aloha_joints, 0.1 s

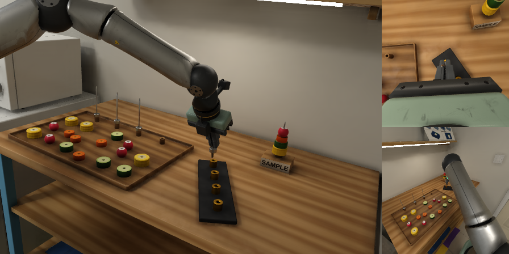R joints 25 56 -39 72 68 55 98, 597 -462 91, 50 -1 -87, -2 -100 0, 3. Torso joints 534. Base. Camera -179 -795 454, 82 44 -36, 49 -86 8
[0.434, 0.971, -0.674, 1.254, 1.190, 0.967, 1.710, 0.03, 0.534, 0.000, 0.000, 0.000]

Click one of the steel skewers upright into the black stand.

[0.435, 0.991, -0.667, 1.231, 1.195, 0.958, 1.722, 0.00, 0.534, 0.000, 0.000, 0.000]
